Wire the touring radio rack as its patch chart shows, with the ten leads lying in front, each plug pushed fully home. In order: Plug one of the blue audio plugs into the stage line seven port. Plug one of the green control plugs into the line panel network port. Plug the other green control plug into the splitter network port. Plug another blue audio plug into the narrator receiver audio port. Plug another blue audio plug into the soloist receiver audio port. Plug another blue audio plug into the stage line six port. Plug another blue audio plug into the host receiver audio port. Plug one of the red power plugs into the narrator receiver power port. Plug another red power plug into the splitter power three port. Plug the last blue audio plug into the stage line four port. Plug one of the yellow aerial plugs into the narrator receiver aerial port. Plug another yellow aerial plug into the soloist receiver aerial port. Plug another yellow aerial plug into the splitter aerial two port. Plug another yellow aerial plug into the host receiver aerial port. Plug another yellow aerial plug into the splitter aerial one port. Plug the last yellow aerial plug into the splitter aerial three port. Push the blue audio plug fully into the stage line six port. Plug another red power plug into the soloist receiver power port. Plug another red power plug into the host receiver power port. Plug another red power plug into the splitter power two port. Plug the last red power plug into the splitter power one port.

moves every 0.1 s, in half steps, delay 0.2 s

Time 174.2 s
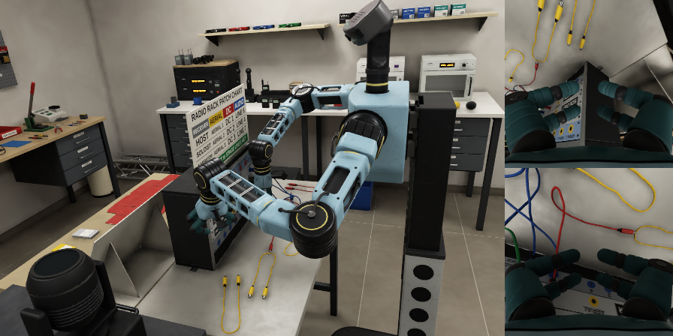C522 R501664561500600500517500401019t519482609i519518609m481518609r481482609e548578614 L461637485487592536406500465021t519518609i519481609m481481609r481519609e525599415

R507538438500382500500
R505538432500390500500
R505538428499404502500
R506534430499428502500
R507528440499458502500
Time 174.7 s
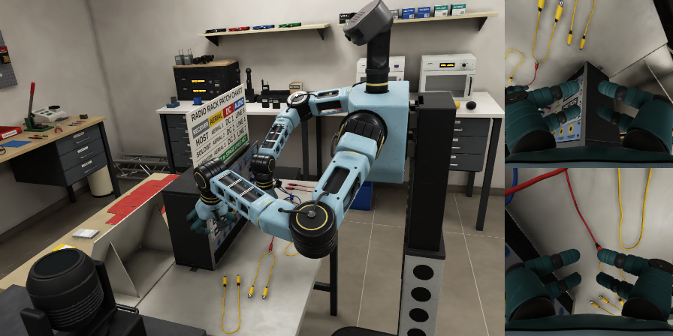C522 R503673547501600500585499447019t519482609i519518609m481518609r481482609e542583602 L461637485487592536406500465021t519518609i519481609m481481609r481519609e525599415

R508520456
R508514473
R506508485
hold
R504500497
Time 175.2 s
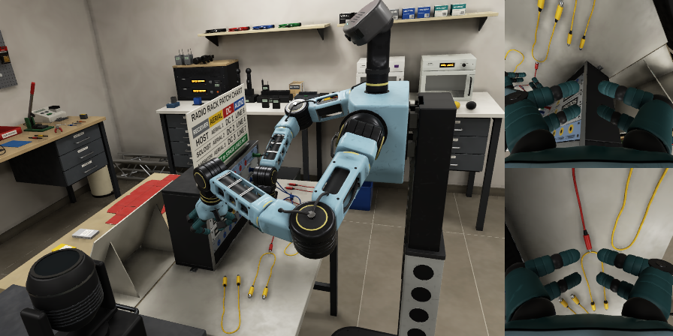C522 R504678538501600500593500463019t519482609i519518609m481518609r481482609e541588595 L461637485487592536406500465021t519518609i519481609m481481609r481519609e525600415

hold
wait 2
R502518508500494500500
R502538517503484499500
R503566529504474500500e506530489
R503582536504468500500e508538486
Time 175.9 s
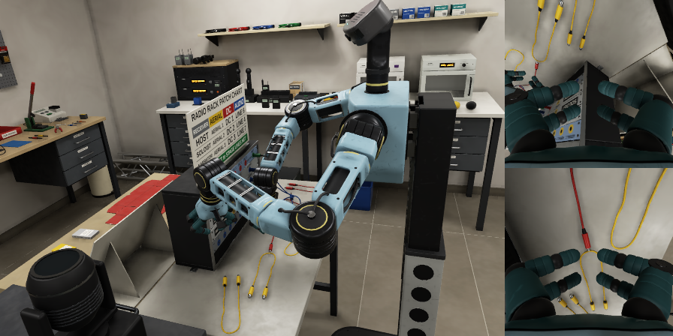C522 R504679538500600500594500465019t519482609i519518609m481518609r481482609e541589594 L461637485487592536406500465021t519518609i519481609m481481609r481519609e525600415

R503580531504472500500
R503564520502482501500
R504542509
R504526505
R504514502
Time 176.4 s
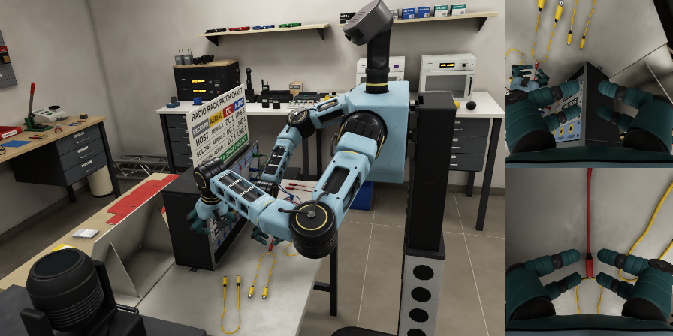C522 R504695543501600503598500482019t519482609i519518609m481518609r481482609e543597591 L461637485487592536406500465021t519518609i519481609m481481609r481519609e525599415

R502510501
R502508501
R502506501
R502506501r500500501
Rm500501501
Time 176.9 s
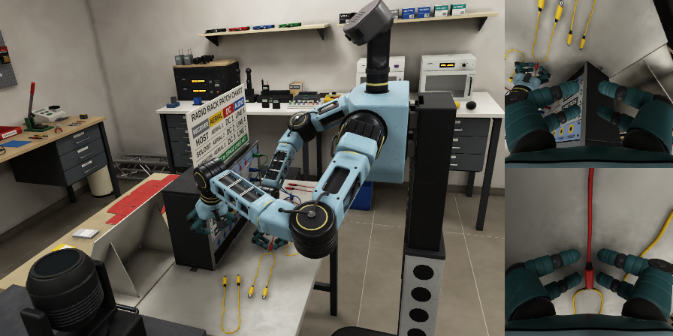C522 R504698543500600503598500482019t519482609i519518609m481517608r481482608e543598591 L462637485486592536406500465021t519518609i519481609m481481609r481519609e525599415

hold
Rm500501502r500500502
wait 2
Rt500505500i500495500m500496501r500504501
hold
Rt500505500m500496501r500504501
Rt500505500i500496500m500496501r500504501
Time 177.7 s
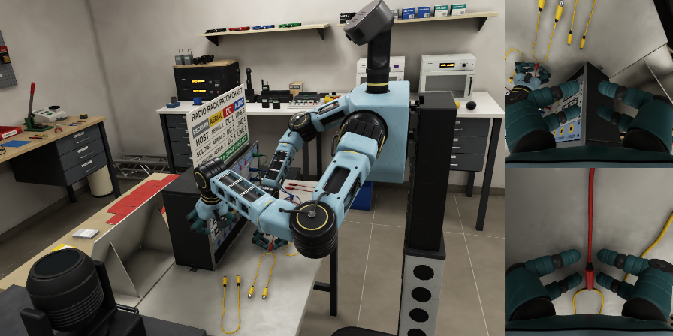C522 R504698543500600502598500482015t519485609i519516609m481516608r481485608e543599591 L462637485486592536406500465021t519518609i519481609m481481609r481519609e525600415

Rt500504500i500496500m500499501r500504501
Rt500505500i500496500m500502501r500498501
Rt500505500i500496500r500498501
Rt500505500i500496500
Rt500505501i500496501
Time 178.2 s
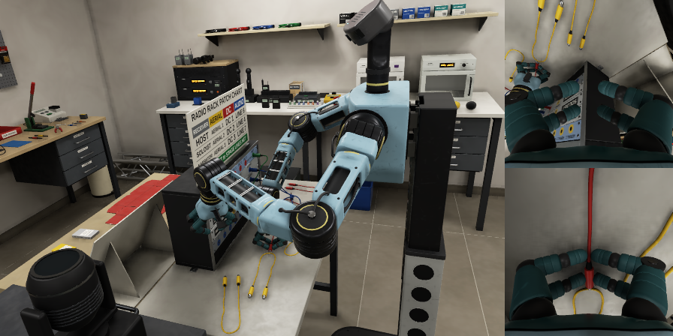C522 R504698543500600502598500482001t519492609i519510608m481513608r481488608e543599591 L462637485486592536406500465021t519518609i519481609m481481609r481519609e525600415

Rt500500501i500499500
Rt500502498i500497498m500497499r500503499
Rt500504496i500493495m500493497r500506497
Rt500505496i500491494m500492496r500508496
Ri500492495
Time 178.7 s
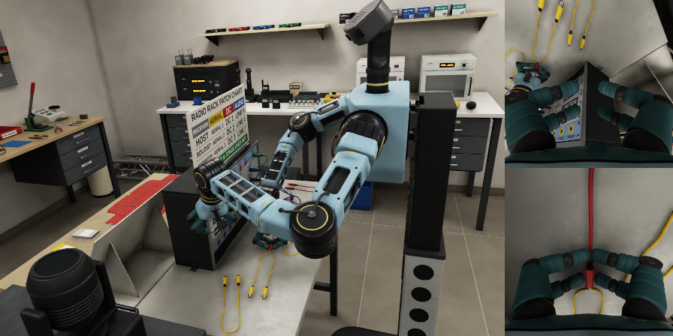C522 R504698543500600503598500483000t519494609i519509609m481513608r481488608e543599590 L462637485486592536406500465021t519518609i519481609m481481609r481519609e525600415

R504498502
R504486502
R503468506
R502450513
R503430531500512500500
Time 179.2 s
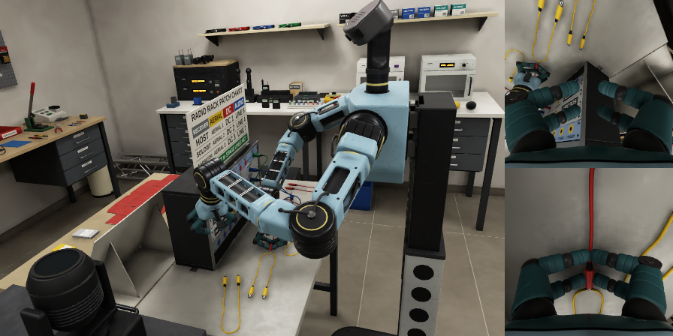C522 R504697543500600503598500482000t519495608i519508608m481512607r481489608e543597592 L461637485487592536406500465021t519518609i519481609m481481609r481519609e525600415

R504410555500536500500e504438568
R507396575498566499500e513426585
R507390588496592500500e526426594
R509392592496608500500e538432593
R510394587497616501500e544436586
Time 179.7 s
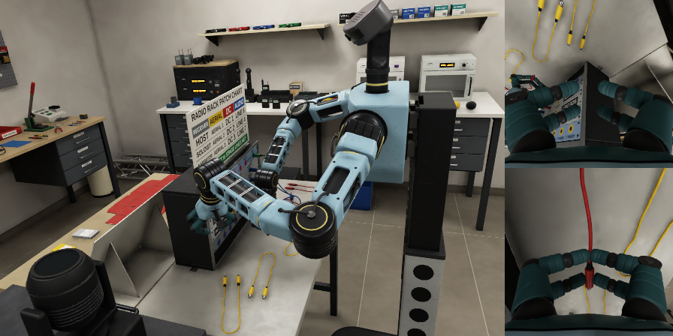C522 R504680553500600502591501460000t519495608i519508608m481512607r481489608e545584607 L461637485487592536406500465021t519518609i519481609m481481609r481519609e525599415

R510398583497618501500e549444577
R507400579497620501500e552446567 Le498504504
R505398583499620502500e555450562
R502394588499618502500e555446553
R498396588501606503500
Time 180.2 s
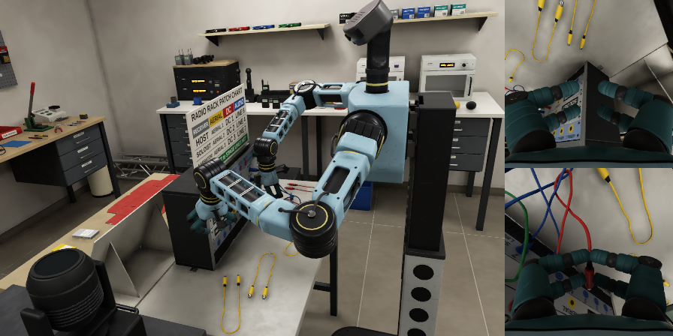C522 R505658571498600500530500405000t519495608i519508608m481512607r481489608e555571624 L461636485487592536406500465021t519518609i519481609m481481609r481519609e526599415

R494404583501584503500
R489424571500556500500
R483450557500530500500
R481472540
R483488523
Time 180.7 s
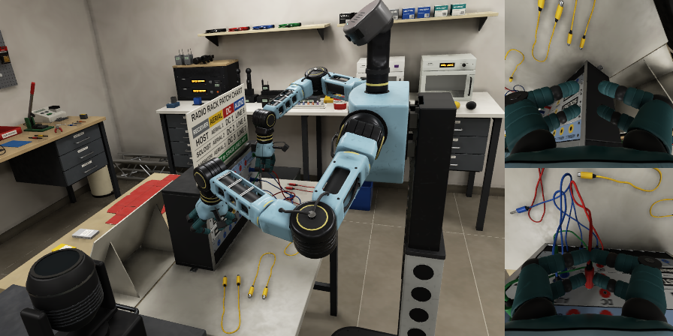C522 R504638588496600501467500406000t519495608i519508608m481512607r481489608e566563632 L462636485487592536406500465021t519518609i519481609m481481609r481519609e525600415

R489496512
hold
R499500502
hold
hold
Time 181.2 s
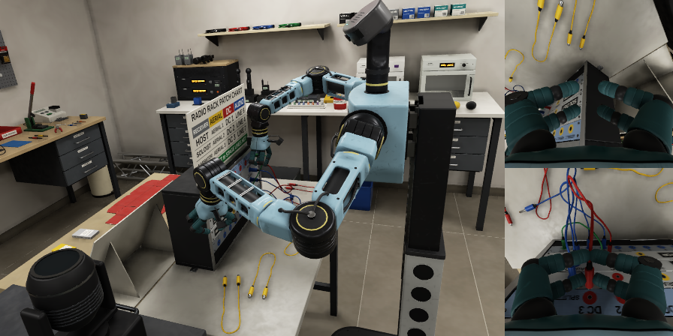C522 R500636592497600501464500407000t519495608i519508608m481512607r481489608e565563632 L461637485487592536406500465021t519518609i519481609m481481609r481519609e525600415

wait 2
R492498507498500495500
R481496510498498492500
R478496511
R483498507
hold
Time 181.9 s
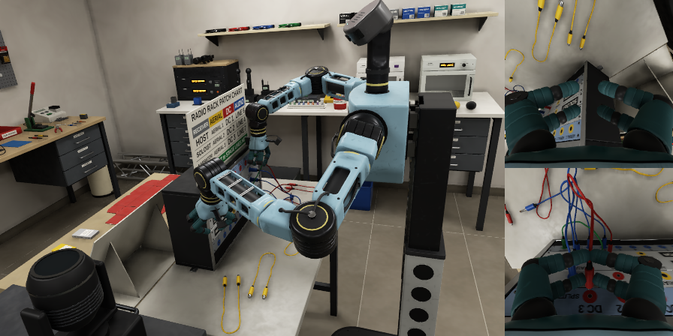C522 R498636593500600500465500406000t519495608i519508608m481512607r481489608e563564630 L462636485486592536406500465021t519518609i519481609m481481609r481519609e525600415

hold
hold
hold
R501498503
hold
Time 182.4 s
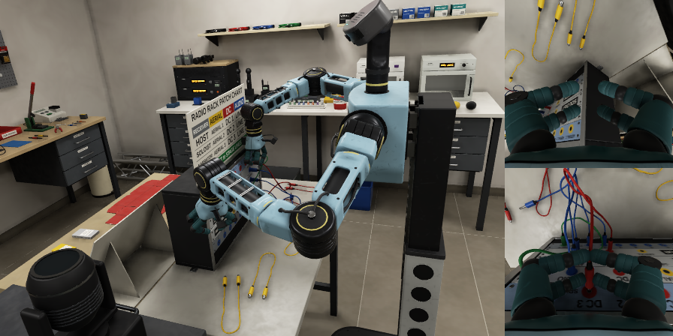C522 R496636594500600500465500406000t519495608i519508608m481512607r481489608e562564629 L462637485486592536406500465021t519518609i519481609m481481609r481519609e525600415

hold
hold
hold
hold
hold
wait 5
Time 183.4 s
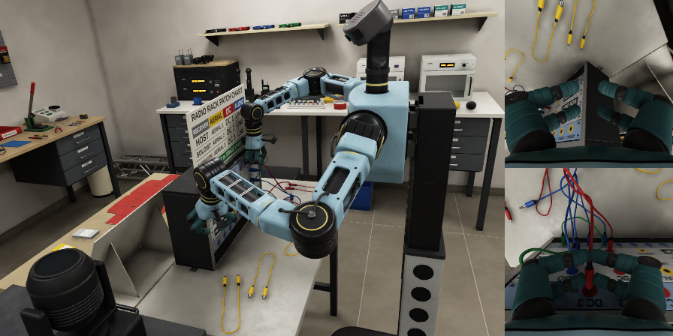C522 R496636594500600500465500406000t519495608i519508608m481512607r481489608e562564629 L461637485487592536406500465021t519518609i519481609m481481609r481519609e525600415

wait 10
R499500502
R496500503
R496500503
R496498503
R496498503
R494498503
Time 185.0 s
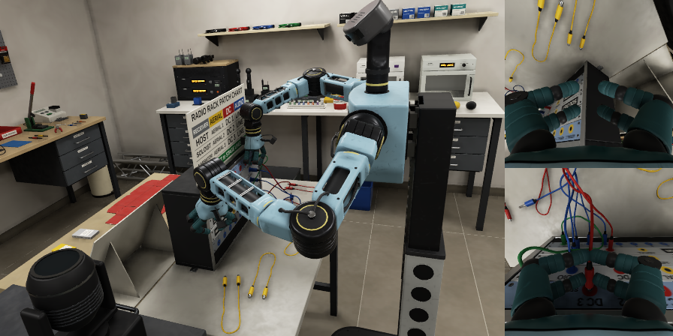C522 R495636594500600500465500406000t519495609i519508608m481512607r481489608e562564629 L461637485487592536406500465021t519518609i519481609m481481609r481519609e525600415

R490500506
R487500507
R485500508
R484500509
R485500508
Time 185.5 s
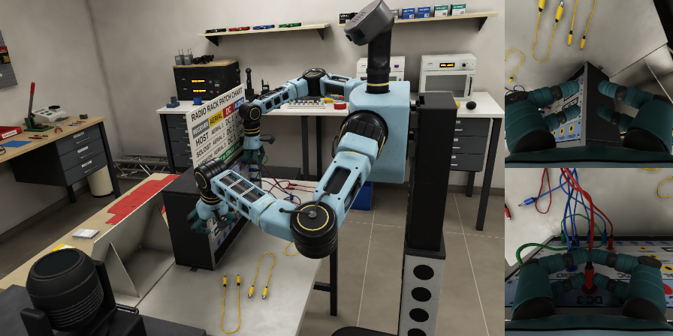C522 R494636594500600500465500406000t519495609i519508608m481512607r481489608e560565628 L462636485486592536406500465021t519518609i519481609m481481609r481519609e525600415

hold
R493502505
hold
hold
hold
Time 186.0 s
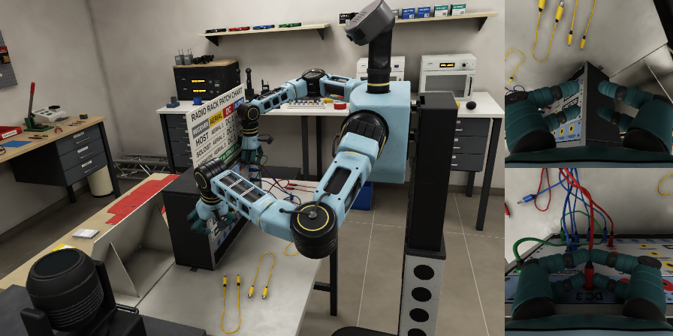C522 R493636595500600500465500406000t519495609i519508608m481511607r481489608e560565628 L462636485486592536406500465021t519518609i519481609m481481609r481519609e525600416

R499500502
R504498502
R506498501
R507498499
hold
hold
